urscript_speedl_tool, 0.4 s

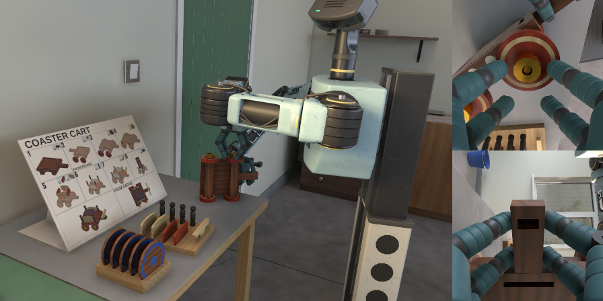R 101 457 1245, 21 0 -98, 0 -100 0, 19, tips 18 -17 130, 19 18 130, -19 18 130, -19 -17 130. L 41 366 1193, 0 100 0, 91 0 -40, 32, tips 19 24 131, 19 -24 130, -19 -20 131, -19 20 131. Base. Camera 533, 2 28 96, 100 -5 0

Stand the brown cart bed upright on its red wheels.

speedl(in_tool([0.000, 0.000, 0.000, 0.00, 0.00, 0.00]), a=5) # right
rq_move(245) # right
set_thumb([0.000, 0.000, 0.000]) # right
set_index([0.000, 0.000, 0.000]) # right
set_middle([0.000, 0.000, 0.000]) # right
set_ring([0.000, 0.000, 0.000]) # right
speedl(in_tool([0.001, -0.001, -0.004, 0.00, 0.00, 0.00]), a=5) # left
rq_move(208) # left
set_thumb([0.000, -0.011, 0.000]) # left
set_index([0.000, 0.008, 0.000]) # left
set_middle([0.000, 0.014, -0.001]) # left
set_ring([0.000, -0.014, 0.001]) # left
set_base([0.000, 0.000, 0.000])
